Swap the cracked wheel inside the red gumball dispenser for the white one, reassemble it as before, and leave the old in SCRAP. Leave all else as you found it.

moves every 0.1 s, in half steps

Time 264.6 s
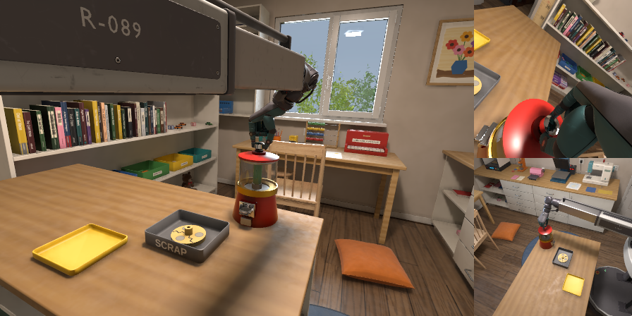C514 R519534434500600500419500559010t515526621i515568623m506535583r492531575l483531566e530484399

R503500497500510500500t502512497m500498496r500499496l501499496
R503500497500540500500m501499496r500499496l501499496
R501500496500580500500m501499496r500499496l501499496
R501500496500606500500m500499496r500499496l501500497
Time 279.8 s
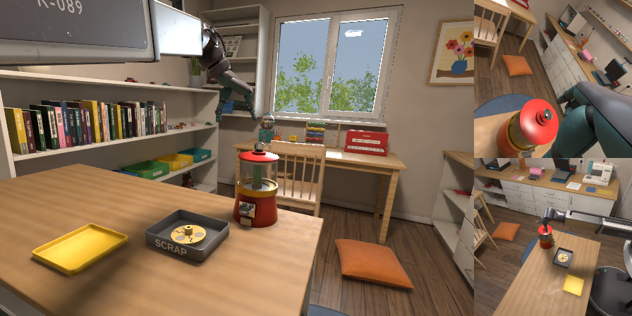C514 R501515433500600500596500530064t514490622i515604618m506536587r491532578l482532570e471468397

done
